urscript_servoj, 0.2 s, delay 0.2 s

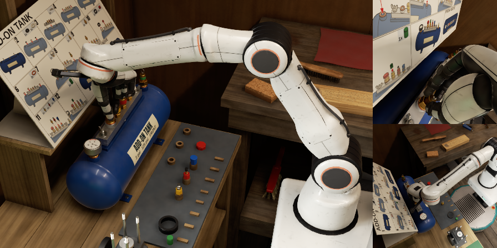R joints -1 28 80 -65 87 71, 702 -119 269, 0 -1 -100, 12 -99 1, 7, tips 17 52 176, 34 77 178, 9 82 178, -14 61 79, -31 59 72. Torso joints 490. Base. Camera 187 1088 1263, 18 -76 -63, -97 -24 1
servoj([-0.0245, 0.4803, 1.3939, -1.1284, 1.5152, 1.2431])
rq_move(242)
set_thumb([0.017, 0.052, 0.176])
set_index([0.034, 0.077, 0.178])
set_middle([0.009, 0.082, 0.178])
set_ring([-0.014, 0.061, 0.079])
set_little([-0.031, 0.059, 0.072])
set_torso([0.490])
set_base([0.000, 0.000, 0.0000])

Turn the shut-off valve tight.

servoj([-0.0215, 0.4828, 1.3907, -1.1209, 1.5159, 1.2398])
rq_move(234)
set_thumb([0.016, 0.049, 0.177])
set_index([0.033, 0.080, 0.178])
set_middle([0.008, 0.085, 0.178])
set_base([0.000, 0.000, 0.0004])
